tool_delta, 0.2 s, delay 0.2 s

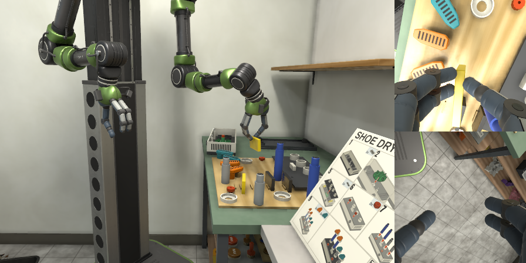R -248 179 858, 29 93 -23, 72 -37 -58, 60, tips 0 -39 145, 12 38 146, -12 38 146. L 219 231 1040, -5 99 15, 98 2 21, 7, tips 0 12 145, 12 -13 146, -12 -12 146. Base. Camera 396, 0 21 98, 100 -1 0

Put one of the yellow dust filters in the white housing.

R500500500500500500501t500500500i500500500m500500500 L617518509504499478493t500494498i500504498m500505498 B500500500
